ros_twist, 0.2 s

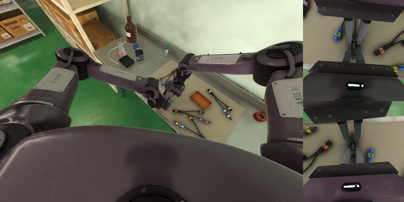R 452 -53 18, -40 26 -88, 55 83 0, 16. L 420 -33 18, 39 -26 -88, -55 -83 0, 15. Base. Camera 119 9 628, 45 7 -89, 15 -99 0

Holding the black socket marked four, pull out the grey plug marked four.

right_twist: {linear: {x: 0.003, y: -0.003, z: 0.001}, angular: {x: 0.00, y: 0.00, z: 0.00}}
right_gripper: {position: 0.000}
left_twist: {linear: {x: -0.011, y: 0.007, z: 0.000}, angular: {x: 0.00, y: 0.00, z: 0.00}}
left_gripper: {position: 0.000}
cmd_vel: {linear: {x: 0.000, y: 0.000}, angular: {z: 0.00}}
